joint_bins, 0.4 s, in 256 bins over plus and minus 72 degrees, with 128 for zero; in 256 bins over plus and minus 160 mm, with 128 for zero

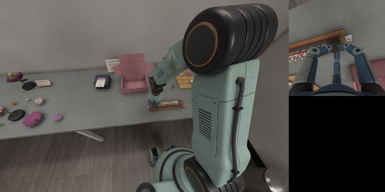R joints -14 25 123 -5 25 -26, 377 98 55, 1 0 -100, 71 70 0, 10, tips 0 -14 146, 12 5 146, -11 7 146. Torso joints 283. Base. Head -6 57. Camera 41 203 700, 54 -5 -84, -10 -100 0

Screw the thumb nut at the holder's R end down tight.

128 128 128 128 128 211 22 128 128 128 128 128 128 127 128 128 128 128 128 128 128 128
